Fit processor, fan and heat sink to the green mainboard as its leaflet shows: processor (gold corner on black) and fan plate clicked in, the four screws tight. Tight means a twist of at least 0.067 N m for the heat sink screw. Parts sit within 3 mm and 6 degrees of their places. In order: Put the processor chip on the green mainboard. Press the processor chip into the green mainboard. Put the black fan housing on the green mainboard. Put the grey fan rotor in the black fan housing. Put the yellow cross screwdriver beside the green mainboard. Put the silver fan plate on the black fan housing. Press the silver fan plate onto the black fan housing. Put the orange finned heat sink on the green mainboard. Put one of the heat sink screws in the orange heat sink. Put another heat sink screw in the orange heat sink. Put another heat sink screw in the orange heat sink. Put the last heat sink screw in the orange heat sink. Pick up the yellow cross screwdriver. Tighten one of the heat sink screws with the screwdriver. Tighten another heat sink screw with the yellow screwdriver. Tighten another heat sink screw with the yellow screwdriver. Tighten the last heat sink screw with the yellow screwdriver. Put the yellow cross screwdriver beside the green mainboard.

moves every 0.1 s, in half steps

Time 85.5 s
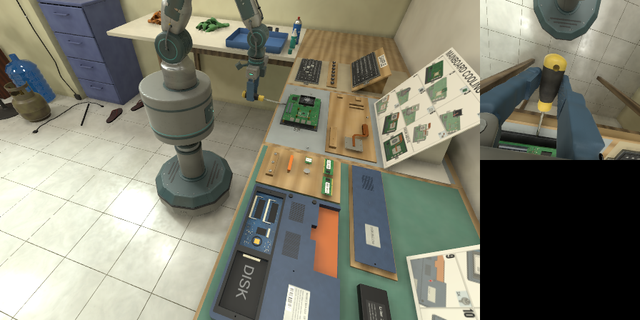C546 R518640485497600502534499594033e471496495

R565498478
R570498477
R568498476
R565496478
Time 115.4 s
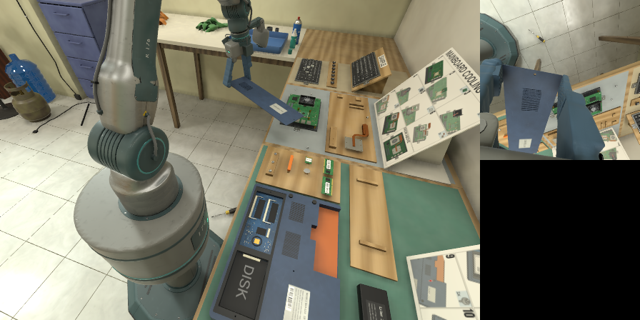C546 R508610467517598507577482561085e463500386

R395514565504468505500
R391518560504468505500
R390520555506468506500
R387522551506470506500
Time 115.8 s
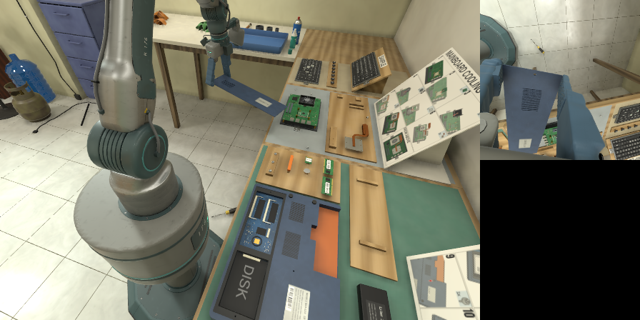C546 R486614479512598514562482576085e457502391

R386524545505470508500
R386526545505470508500
R387528544505468508500
R386532541505470508500
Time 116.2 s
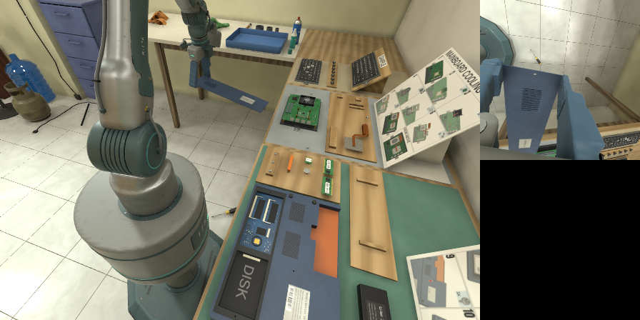C546 R464620488504598518546482587085e450504396

R388540538504470509500
R393550534504472509500
R400562530502472508500
R407574526502474508500
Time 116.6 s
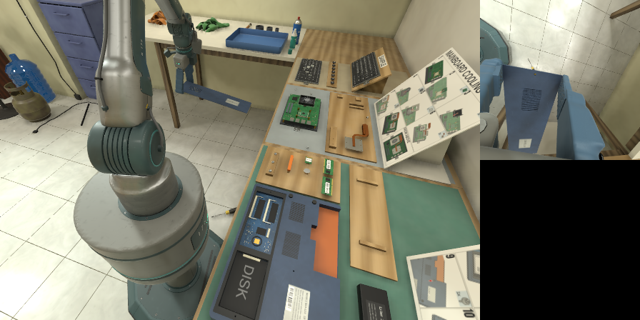C546 R443631494496598519529483594085e444510404

R415584521502476508500
R427594512503480507500
R438602507503482507500
R452610499501486505500
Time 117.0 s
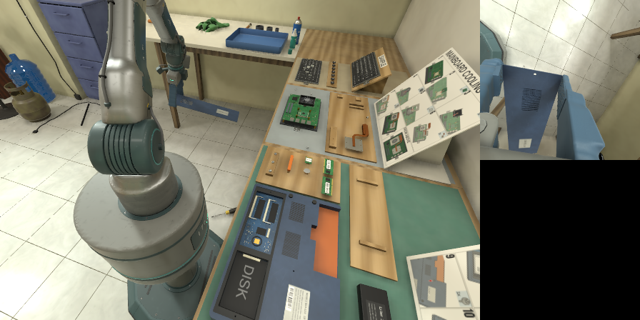C546 R429650497489597519516483597085e439519415

R461614495501490505500
R470616491500492504500
R475618487500492504500
R478618487501492503500
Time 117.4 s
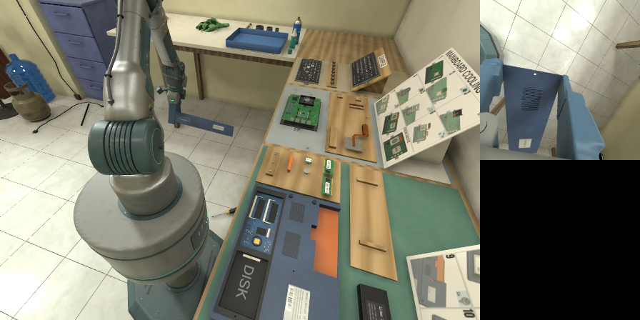C546 R423674495484597518511484598085e437532426

R478618487502494504500
R479616488502494504500
R481618486501494503500
R481618486501494503500
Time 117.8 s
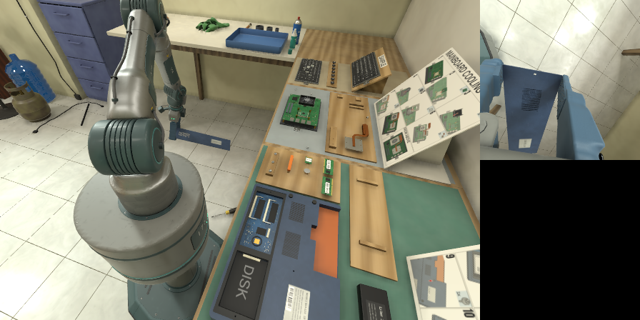C546 R418697493482597517507484598085e434549435

R478618487500494504500
R478616487500494504500
R479616488502494504500
R479618488502494504500
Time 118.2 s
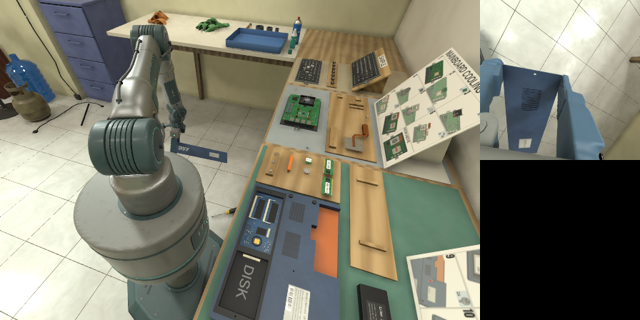C546 R413721491478596517503484599085e432569442

R479618488501494503500
R478616487501494503500
R478616487502494504500
R479616488501494505500
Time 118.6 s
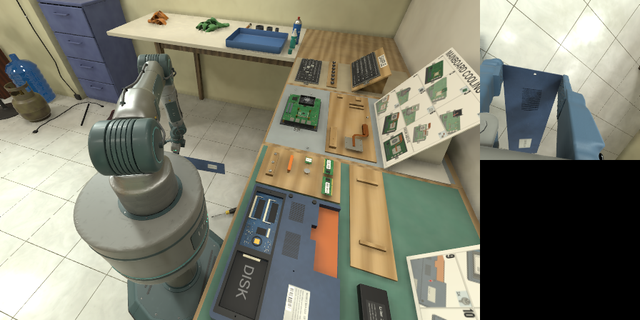C546 R409745488475596515499484599085e430592444

R478614489501494505500
R480602490501494503500
R484586492502496501500
R490550497502498501500
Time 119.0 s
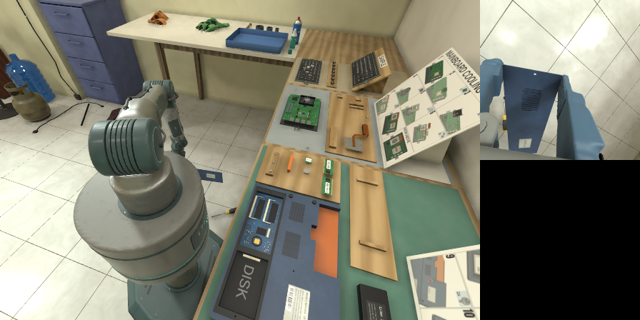C546 R405765486473595514495484599085e428614441

hold
hold
hold
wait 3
R504496498
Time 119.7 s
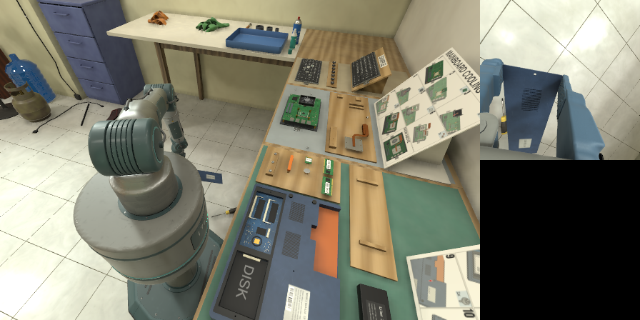C546 R405766487472595514495484599085e428617440

hold
hold
hold
R498514496
R494526494500498500500
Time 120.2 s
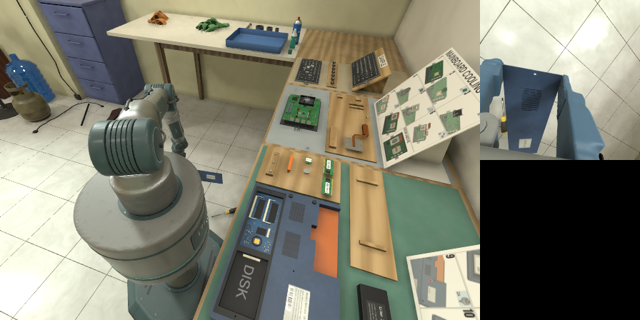C546 R405766487472595514495484599085e428618440

R495524492
hold
hold
R501496498
